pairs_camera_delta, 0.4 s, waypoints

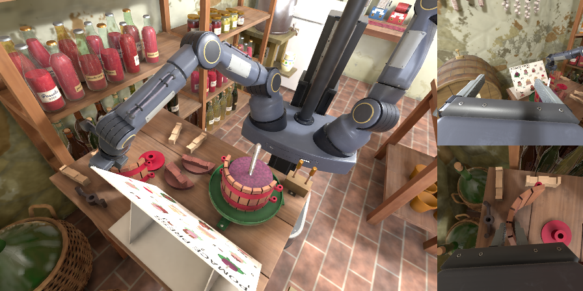R -348 71 688, -47 47 74, 38 -65 66, 20. L 498 -41 423, -88 35 -33, -48 -55 68, 110. Base. Camera 1439, 7 -69 -72

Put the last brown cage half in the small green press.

R: position x=+0 y=-2 z=-2 grip=-20 | L: position x=+0 y=+0 z=+0 | base forward=+0 left=+0 turn_left=+0.0
